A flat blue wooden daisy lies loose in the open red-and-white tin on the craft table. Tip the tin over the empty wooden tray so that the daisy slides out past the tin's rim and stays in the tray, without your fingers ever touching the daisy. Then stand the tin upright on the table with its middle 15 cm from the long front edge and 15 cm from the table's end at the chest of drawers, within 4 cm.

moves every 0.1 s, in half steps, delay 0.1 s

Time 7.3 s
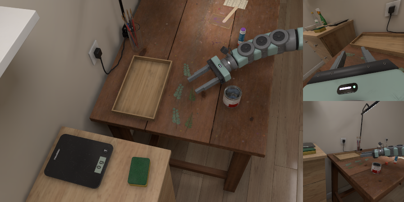C558 R512761428411527463462501592058e632728454

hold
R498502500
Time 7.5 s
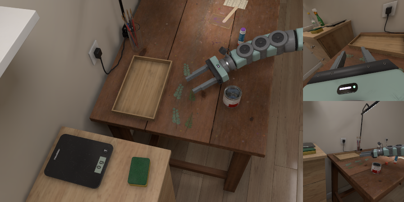C558 R512761429410528465464501593058e632728454

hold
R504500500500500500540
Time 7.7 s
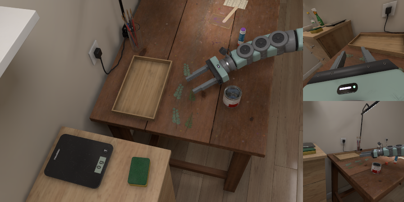C558 R512761429410528466464500593058e632728454

R530498505500492500540
R558494512500484500540
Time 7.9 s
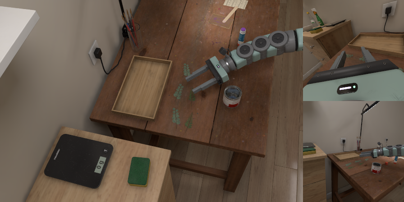C558 R512761429410528466464500593058e632728454

R583492519500478500540
R599492521500474500540
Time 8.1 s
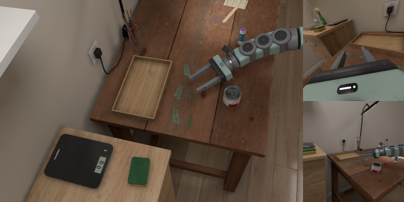C558 R516761429412528463461500592058e637728456

R607494524498472500540
R607492524498472502535
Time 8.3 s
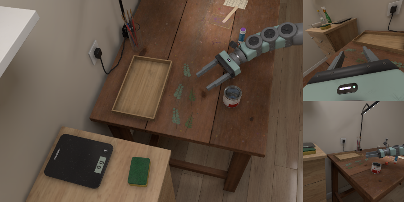C558 R528760432416529454452500588075e644726459

R607492524498470502500e551482536
R609496522500470502500e545480542
